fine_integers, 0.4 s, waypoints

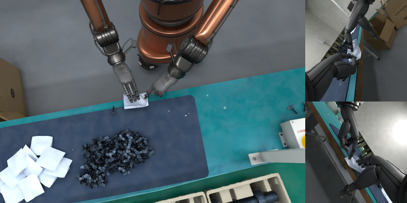R 593 -274 10, 37 4 -93, 89 26 37, 81, tips 13 -11 103, 18 89 104, 4 89 106, -10 90 103. L 618 -179 -1, 10 -17 -98, -49 85 -20, 0, tips 28 -65 79, 24 -93 102, 4 -34 54, -8 -31 49. Camera 868 -199 707, -29 -1 -96, 17 98 -6
59250,-27428,1019,17240,22564,3782,8060,1267,-1061,10321,1778,8924,10418,381,8940,10578,-1034,9010,10250,61767,-17912,-142,-8003,29666,-2986,0,2766,-6516,7947,2433,-9273,10213,422,-3402,5418,-828,-3146,4945

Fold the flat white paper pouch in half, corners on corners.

59254,-27426,1016,17242,22564,3782,8028,1251,-1032,10330,1742,8842,10491,385,8907,10568,-1029,9005,10254,61796,-17917,-302,-8001,29666,-2972,0,2731,-6560,7917,2428,-9173,10213,421,-3404,5408,-817,-3153,4950
